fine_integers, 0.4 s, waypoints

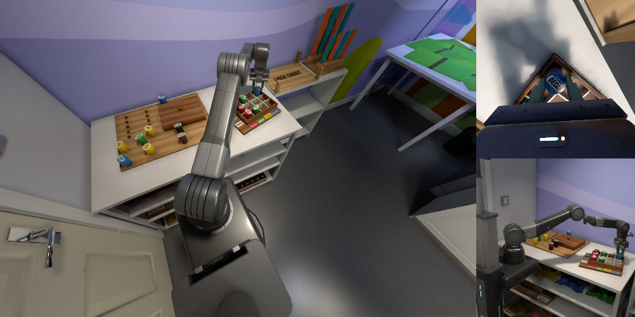R 640 -538 81, 9 -5 -99, -55 -84 0, 40. Base. Camera -107 -33 720, 46 -22 -86, -44 -90 0
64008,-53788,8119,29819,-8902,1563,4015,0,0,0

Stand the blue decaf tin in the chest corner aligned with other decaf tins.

63948,-53750,6980,29870,-8773,1548,5815,0,0,0
